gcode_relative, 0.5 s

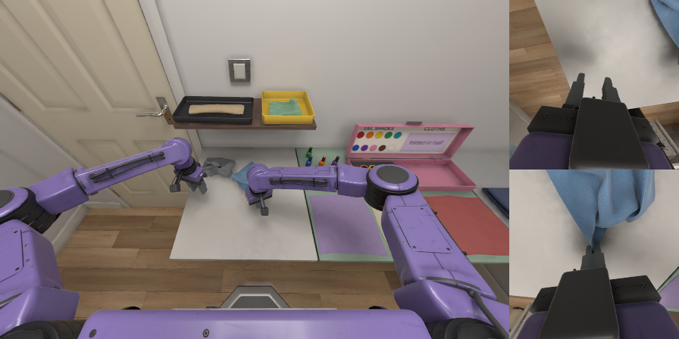R 479 -16 32, 8 0 -100, 38 -92 3, 2. L 507 222 108, -1 -7 -100, -35 -93 7, 35. Base. Head 0 50. Camera 127 0 679, 64 0 -77, 0 -100 0

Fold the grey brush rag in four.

T1 G91 G1 X-70.6 Y-20.8 Z-1.6 A-0.5 B2.8 C8.1 S2.5
T2 G91 G1 X-0.1 Y-26.1 Z-10.5 A2.5 B-0.3 C-2.7 S35.4
